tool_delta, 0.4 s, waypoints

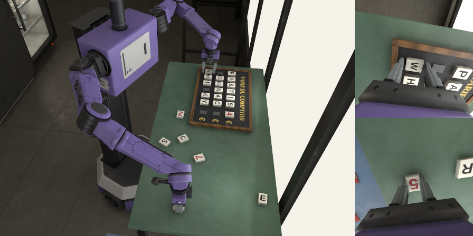R 13 1060 568, 0 100 0, 6 0 100, 32. L 184 1044 1395, 0 100 1, 99 0 -16, 51. Base. Camera 1896, 0 72 70, 100 -1 0

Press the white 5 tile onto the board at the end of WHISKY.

R498515471500500500468 L500500481500499500500 B500500500
